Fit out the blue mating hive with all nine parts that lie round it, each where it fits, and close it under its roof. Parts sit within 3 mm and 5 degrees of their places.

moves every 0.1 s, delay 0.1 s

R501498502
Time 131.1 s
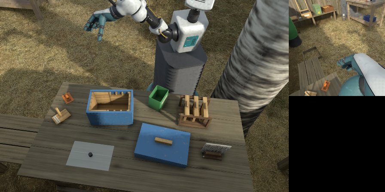C552 R439636449450573455437505578096t515488623i521606624m504606625r487607622l472604602e481631527

Rm500498500
Ri498500500m500481499r500489501l500498501
Ri496500500m500456485r500458494l502476507
Ri495500500m502445462r502437467l506446496
Rm502459456r503450448l507439468
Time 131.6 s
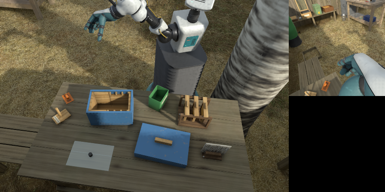C552 R439636449450573455437505578086t515488623i518605624m504572617r487577620l473589608e481631527

Ri498500500m502483469r502477457l505462455
Rl501489465
Rm500499494l500500486
R501498501t500501500i500499500m500500496r500501495l500501494
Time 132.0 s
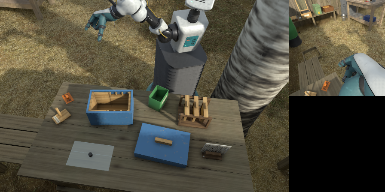C552 R439636449450573455437505578072t515488623i516605624m506544578r490539571l478538564e481631527

R500500500500498499500t500512501i500489501m500500497
R498502498501496498500t500514501i500488501
R494506494503492496500t500515501i500485501
R490509490505487494500t500513500i500486500
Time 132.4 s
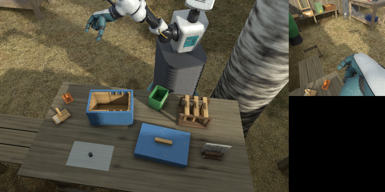C552 R438637448453575454435505576054t515500624i516594625m506544575r490540566l478539560e480631527

R486514485507481493500t500513500i500487500
R482518482508476492500t500513500i500488500
R480520481509474492500t500504500i500496500l501500499
R480521481508472492500t501515498i501485498m500500497r500500498l501500498
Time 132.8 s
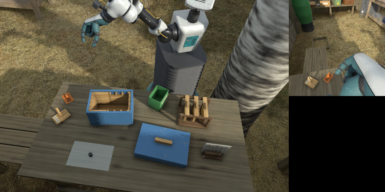C552 R433644442474583452417507556031t515515624i516577625m506544575r490540566l478539560e475636525

R480522481507471494500t500502500i500497500m500500499r500500499l501500500
R479522481506471496500t499502500i499499500
R477523482505470498500t500508499i500492499l500500499
R476524484504470500500t500499500i499501500m500500501r500500501l499500500
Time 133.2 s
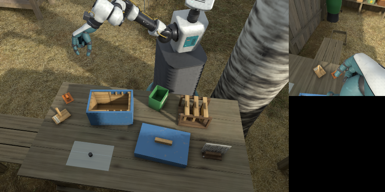C552 R425653434499589455403510522023t515520624i515573625m506544573r490540565l479539560e469644523

R475526485503470502500l500500501
R473527486503470504500t500495501l500500501
R472528487502471506500
R471530489501471509500
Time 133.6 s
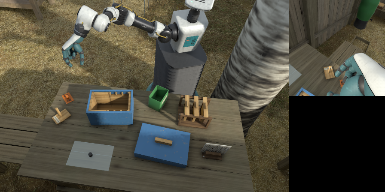C552 R415664428514592463402508482023t515520624i515573625m506544574r490540566l478539560e462654520

R472529491500474510500i500501500
R475526493499478509500
R481520496499484508500
R488514498499489506500
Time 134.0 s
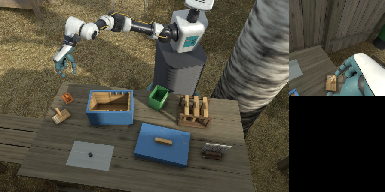C552 R405675424516593468412499453024t515520625i515574625m506544574r490540566l478539560e457664518

R494507500500494504500
hold
hold
hold
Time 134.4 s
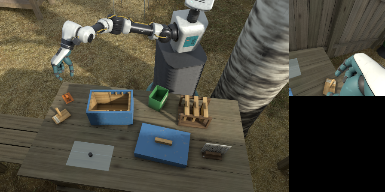C552 R401679423514594469417494444024t515520625i515574625m506544574r490540566l478539560e456667517

hold
hold
R503497503
hold
R503497503
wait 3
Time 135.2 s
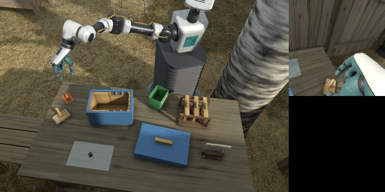C552 R401679424513594469417494444024t515520625i515574625m506544574r490540566l478539560e456667517

R501499502499499500500
R498502501498499500500
R493507498496498501500
R488513495494496502500
R485520491492495503500
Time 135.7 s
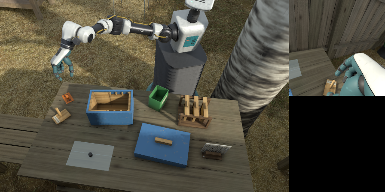C552 R400680423514593467418492443024t515520625i515574625m506544574r490540566l478539560e455670517

R483526487490494504500
R483531482488494506500
R485534478487494507500
R490536473487494508500
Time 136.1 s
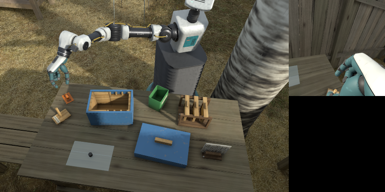C552 R393690417512589457423480439024t515520625i515574625m506544574r490540566l478539560e452682514

R496536470487494509500e504544478
R502534468488494509500e508543476
R508531467489495509500
R511524468490496509500
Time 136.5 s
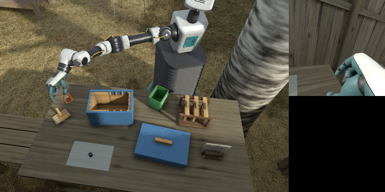C552 R389702406507583445431464437024t515520625i515574625m506544574r490540566l478539560e453699506

R514521472492497508500
R514514477493498506500
R511509485495498504500
R508503493497499502500
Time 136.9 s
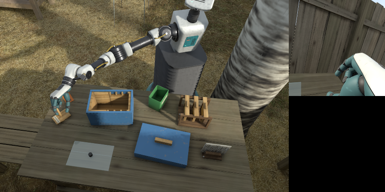C552 R392712393502576435439449439024t515520625i515574625m506544574r490540566l478539560e458710499

R505500499
hold
hold
hold
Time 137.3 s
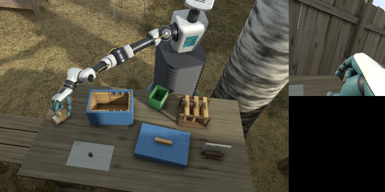C552 R394714389501574433441446440024t515520625i515574625m506544574r490540566l478539560e459711497

hold
hold
R502497504
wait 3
R505494503501500499500
R509489503502499498500
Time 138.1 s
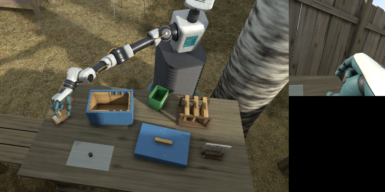C552 R394714389501574433441446440024t515520625i515574625m506544574r490540566l478539560e459711497

R516480503503498496500
R522474503504497494500
R531467503505497492500
R537465504506497491500
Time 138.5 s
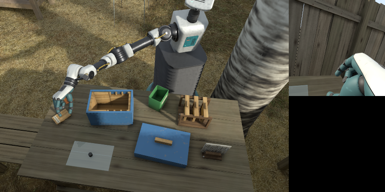C552 R398710389505576435440450437024t515520625i515574625m506544574r490540566l478539560e459710497

R537468504505498493500
R533473504503498494500
R525481504502499496500
R517487504501499498500
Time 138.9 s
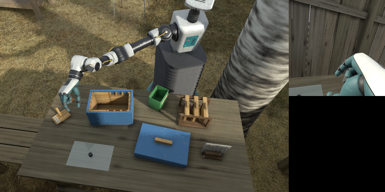C552 R411698390515579441438461432024t515520625i515574625m506544574r490540566l478539560e459708495

R509494503
hold
hold
hold
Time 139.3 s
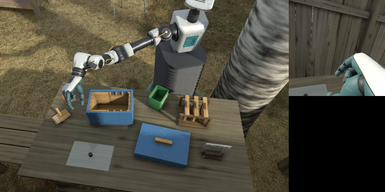C552 R417694390517579442438463431024t515520625i515574625m506544574r490540566l478539560e459707496

hold
hold
R501498501
hold
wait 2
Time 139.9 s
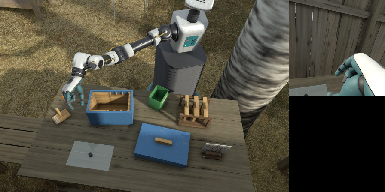C552 R417694390518579442438463431024t515520625i515574625m506544574r490540566l478539560e459708495

hold
R501496503
R501491503e503496496
R501485504e504490495
R501478504e506483495
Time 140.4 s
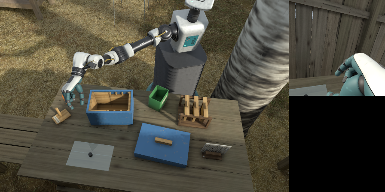C552 R417693390518580442438463431024t515520625i515574625m506544574r490540566l478539560e460707494

R501474503499500500500e508478493
R502470503e510474491
R502470502e511474489
R502474502e510475491
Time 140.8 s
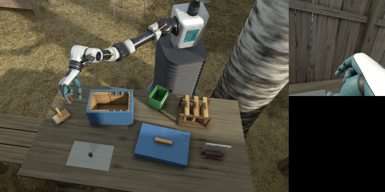C552 R416682391518579441438463431024t515520625i515574625m506544574r490540566l478539560e462699493

R502476501e509475493
R501478502e507475496
R501477502e507474496
R502477502e506474497
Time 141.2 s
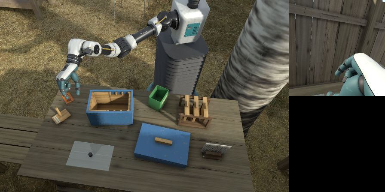C552 R416674391518579441438463431024t515520625i515574625m506544574r490540566l478539560e465689490

R502476501e506473496
R501477502e506473497
R502477501e506473496
R501478502e505473498
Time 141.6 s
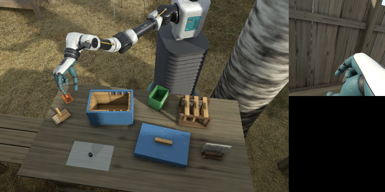C552 R416666391518579441438463431024t515520625i515574625m506544574r490540566l478539560e467680489

R502477502500500500500e505472498
R502477502e505472498
R502476502e506471497
R502477501e505473498
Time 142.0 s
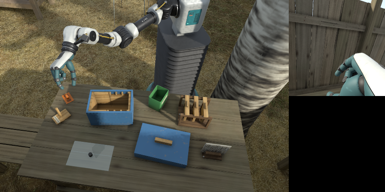C552 R416656391518579441438463431024t515520625i515574625m506544574r490540566l478539560e468669489

R502478501e504473498
R502478502e504472499
R502479502e503473499
R502480502501500500500e503474499
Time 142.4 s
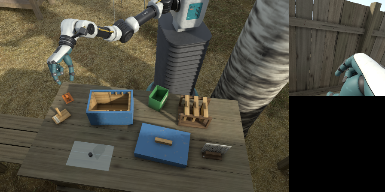C552 R416648390518579441438463431024t515520625i515574625m506544574r490540566l478539560e470660488

R502483501e502476501
R502489502e501484502
R501495502
R501499502
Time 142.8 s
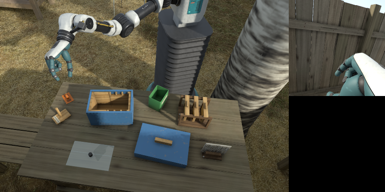C552 R417643390518580442438464431024t515520625i515574625m506544574r490540566l478539560e471651489

hold
hold
hold
hold
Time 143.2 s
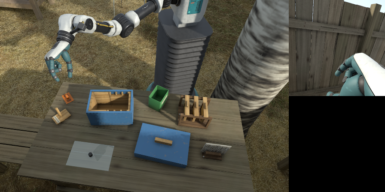C552 R417643390518580442438464431024t515520625i515574625m506544574r490540566l478539560e471651489

B499498497
B497493491
B494485482
B491478473
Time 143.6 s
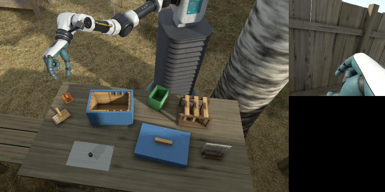C552 R413643393517580442437464432024t515520625i515574625m506544574r490540566l478539560e469651490

B488472465
B486468459
B485465456
B485464455
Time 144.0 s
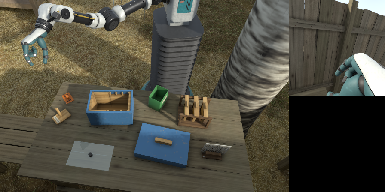C552 R385643411512580441430464438024t515520625i515574625m506544574r490540566l478539560e450651503

B485465455
B486468458
B487471462
B490475469
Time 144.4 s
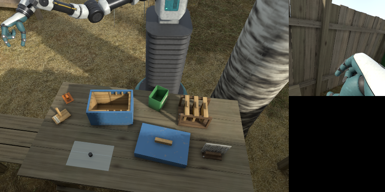C552 R348643444503580439422464449024t515520625i515574625m506544574r490540566l478539560e428651523

B492481476
B495489485
hold
hold
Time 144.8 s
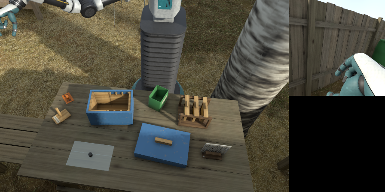C552 R333643460499579439419464454024t515520625i515574625m506544574r490540566l478539560e416651536

hold
hold
hold
hold
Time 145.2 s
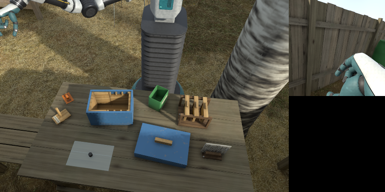C552 R335643459499580440419464454024t515520625i515574625m506544574r490540566l478539560e416651536

hold
hold
hold
hold
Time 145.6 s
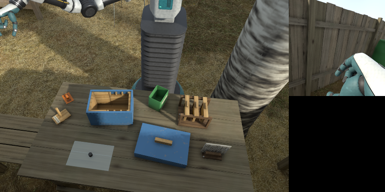C552 R334643459499580439419464454024t515520625i515574625m506544574r490540566l478539560e416651536

hold
R504504501500500499500
R507510501
R512522499501499497500
